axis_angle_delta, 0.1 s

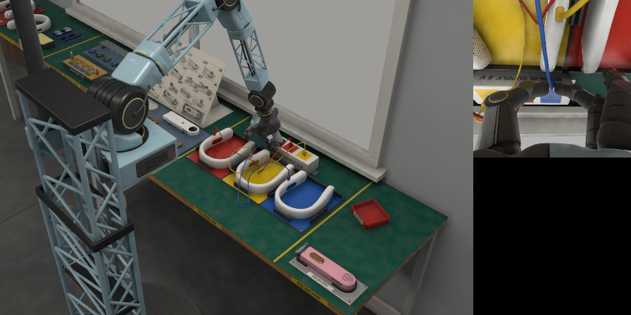R 756 52 65, 24 4 -97, -4 100 3, 9, tips 0 -18 158, 30 100 174, 0 14 160, -30 100 174. Base. Camera -637 -1230 1489, 54 57 -62, 73 -68 0

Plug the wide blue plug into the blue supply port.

position: -0.2 0.1 1.0; rotation: -0.15 0.99 0.00 3.2; gripper: 0.0; thumb: 0.0 0.3 -0.2; index: 0.0 0.1 0.0; middle: 0.0 -0.4 -0.2; ring: 0.0 0.0 0.0
base: 0.0 0.0 0.0
